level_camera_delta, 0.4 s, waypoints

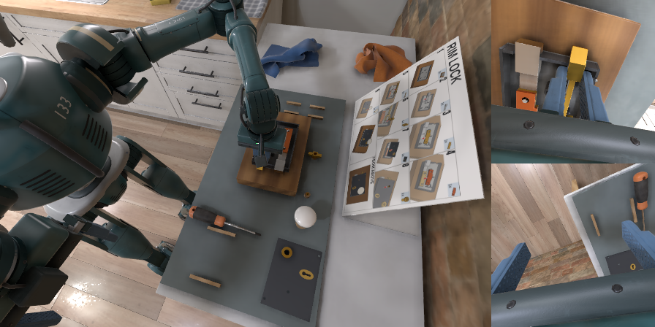R -267 360 18, 1 100 1, 44 -1 90, 110. L 4 574 324, 0 100 1, -96 0 28, 16. Base. Camera 656, -7 88 47, 100 7 0

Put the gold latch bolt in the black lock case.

R500500500499500501500 L500508500500499500484 B499500500
